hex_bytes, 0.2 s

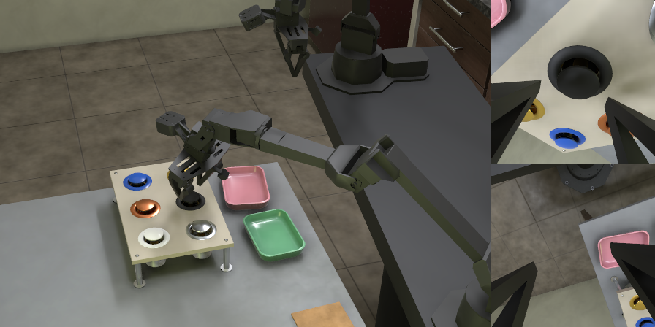R 109 875 1600, -1 100 1, 18 1 -98, 66. L -103 1022 1341, -27 93 23, -59 3 -80, 58. Camera 1131, 1 58 81, 100 -1 0

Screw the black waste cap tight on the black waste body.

80080080080080080000080F8348055F77CF2C41EA
